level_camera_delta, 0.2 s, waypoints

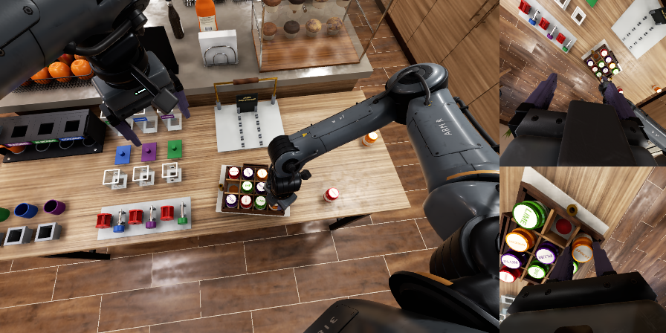R 91 759 207, 0 100 0, 66 0 -75, 38. L -170 360 248, 0 100 0, 80 0 60, 94. Base. Camera 1604, 0 91 40, 100 0 0

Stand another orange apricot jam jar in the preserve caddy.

R500513500500500500462 L500500500 B500500500
